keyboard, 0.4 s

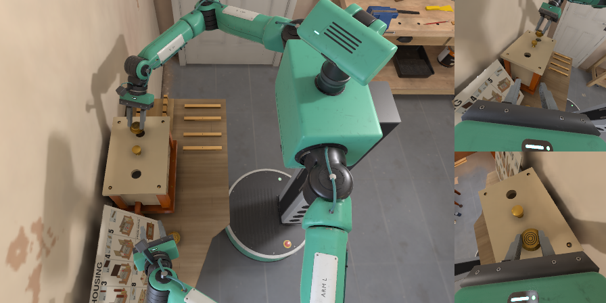R -293 981 589, -13 78 -62, -97 2 22, 36. L -181 916 195, -29 53 79, 94 0 35, 40. Base. Camera 1283, 4 90 44, 100 -5 0

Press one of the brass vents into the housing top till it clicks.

R> a1 f6 w1 x36
